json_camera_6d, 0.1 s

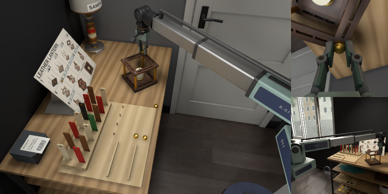R -14 -277 1282, -1 68 74, -83 -42 38, 21. Base. Camera 917, 1 -68 -74
{"arm": {"position": [-0.014, -0.277, 1.282], "rotation": [-0.562, 0.607, -0.562, -0.827, -0.417, 0.377], "gripper": 0.021}, "base": [0.000, 0.000, 0.000]}

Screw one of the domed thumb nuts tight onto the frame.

{"arm": {"position": [-0.014, -0.277, 1.282], "rotation": [-0.952, 0.220, -0.212, -0.305, -0.702, 0.644], "gripper": 0.012}, "base": [0.000, 0.000, 0.000]}
